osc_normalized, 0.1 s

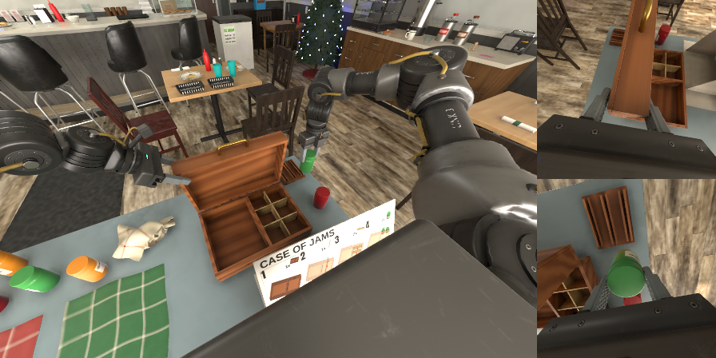R 556 -431 176, 0 0 -100, 5 -100 0, 56. L 559 36 287, 9 -68 -73, -99 -1 -12, 55. Base. Head -26 49. Camera 121 -34 674, 59 -29 -75, -43 -90 0

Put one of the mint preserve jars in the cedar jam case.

[-0.060, 0.002, 0.006, -0.001, -0.001, 0.008, 0.16, 0.072, 0.002, -0.007, 0.002, 0.079, -0.001, 0.00, 0.000, 0.000, 0.000, 0.000, 0.000]
